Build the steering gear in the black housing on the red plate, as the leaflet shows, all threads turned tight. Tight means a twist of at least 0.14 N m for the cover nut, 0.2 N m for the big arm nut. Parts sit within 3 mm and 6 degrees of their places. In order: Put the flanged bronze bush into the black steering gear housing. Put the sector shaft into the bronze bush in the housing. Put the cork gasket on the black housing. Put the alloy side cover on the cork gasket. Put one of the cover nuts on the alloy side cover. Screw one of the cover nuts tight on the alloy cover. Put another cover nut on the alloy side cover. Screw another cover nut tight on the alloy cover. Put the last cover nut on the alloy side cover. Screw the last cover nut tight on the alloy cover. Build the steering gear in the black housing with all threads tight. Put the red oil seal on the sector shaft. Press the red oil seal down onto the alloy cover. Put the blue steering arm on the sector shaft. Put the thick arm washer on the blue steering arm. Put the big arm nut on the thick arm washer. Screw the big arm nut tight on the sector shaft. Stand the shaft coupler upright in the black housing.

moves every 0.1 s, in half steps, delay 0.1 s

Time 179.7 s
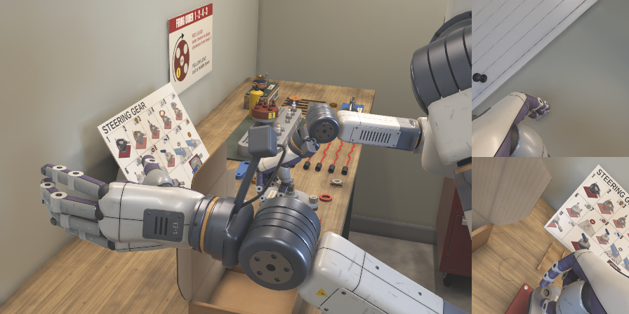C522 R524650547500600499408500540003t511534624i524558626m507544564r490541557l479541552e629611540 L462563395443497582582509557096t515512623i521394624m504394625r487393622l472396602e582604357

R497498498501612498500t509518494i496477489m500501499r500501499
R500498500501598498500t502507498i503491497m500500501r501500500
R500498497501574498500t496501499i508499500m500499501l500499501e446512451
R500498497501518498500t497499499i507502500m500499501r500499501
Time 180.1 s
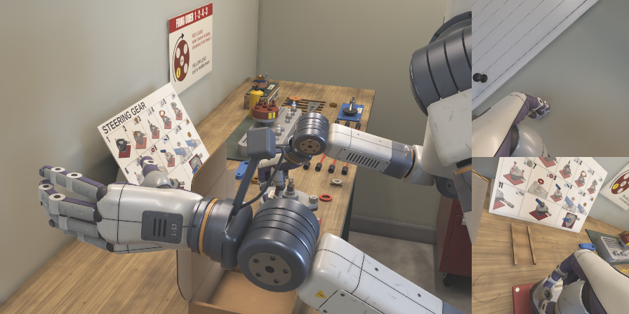C522 R524650547499600499453500588006t513532624i522560626m507544564r491541557l478541551e618618521 L462563395443497582582509557096t515512623i521394624m504394625r487393622l472396602e582604357

R498500499503462500500t499496500i505503500e523490536
R500502500501420498500t502495500i499508500m500499505r499499504l501499503
R502500501500400500500t503495501i494506500m500500506l501499504
R502498501500392500500t503498501i492504500m500500506r500500506l500499503
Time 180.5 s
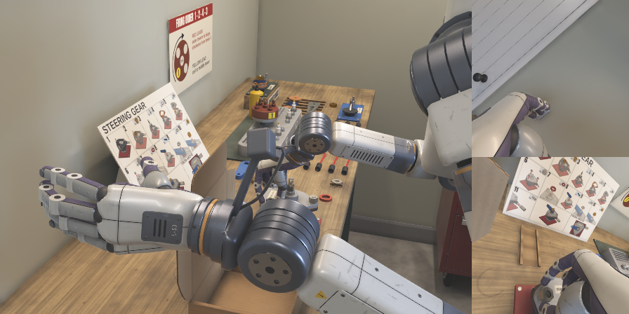C522 R524650547500600500420500560013t513526624i523566626m507543568r490540560l479540554e626614533 L462563395443497582582509557096t515512623i521394624m504394625r487393622l472396602e582604357

R500500500500390500500t502500500m499500506
R500502500500390500500t501501500i497500500r500501503l500500502
R499500502497390500500i497500500r500500502
R500500503497390500500r500500502
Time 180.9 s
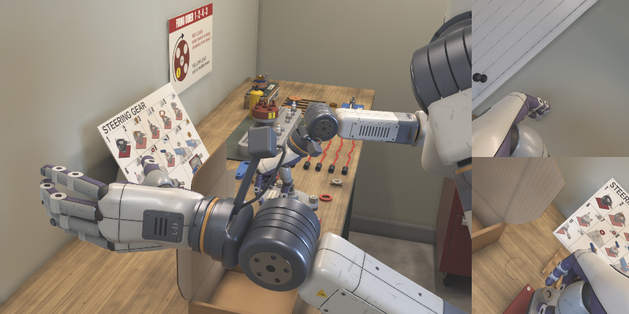C522 R524650547501600501401501488014t515526624i517568626m506543573r490540565l478539557e629600555 L462563395443497582582509557096t515512623i521394624m504394625r487393622l472396602e582604357

R500498503497392500500m500501501l500500502e451452554
R499498502499392502500
R497498498499390502500
R497498498497388500500l501500501
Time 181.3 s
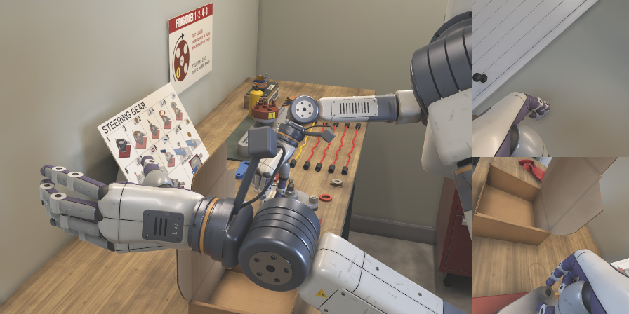C522 R524650547500600501436501423015t515526624i515568626m506544574r490540566l478539559e617592563 L462563395443497582582509557096t515512623i521394624m504394625r487393622l472396602e582604357

R498500499498388499500
R498500499500388500500
R498500499500390500500t500505500i500493500e392468489
R500498500501404498500
